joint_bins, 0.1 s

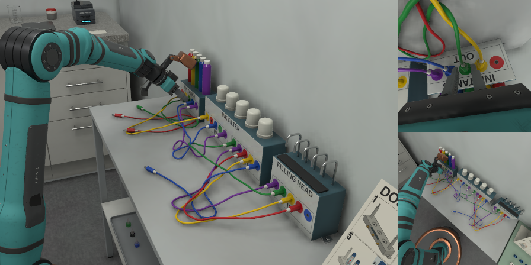R joints -49 13 100 -50 42 77, 679 544 74, 72 5 -69, -7 100 0, 26. Camera 240 -906 710, 29 84 -46, 95 -32 2

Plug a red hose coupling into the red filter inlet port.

129 123 131 133 122 115 61
